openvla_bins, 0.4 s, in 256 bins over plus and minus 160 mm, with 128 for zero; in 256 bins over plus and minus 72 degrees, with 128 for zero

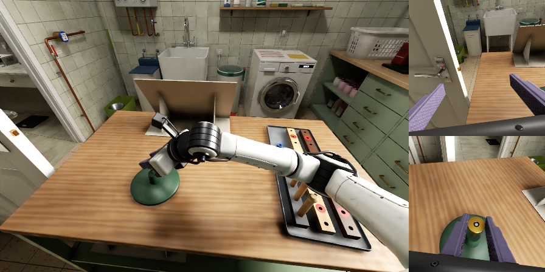R -172 76 505, -67 26 70, 49 -55 67, 33. L -492 33 232, -11 -24 96, 99 -8 10, 128. Base. Camera 502, 0 -78 -63

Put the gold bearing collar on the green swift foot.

129 130 129 128 128 128 0 128 128 128 128 128 128 255 128 128 128
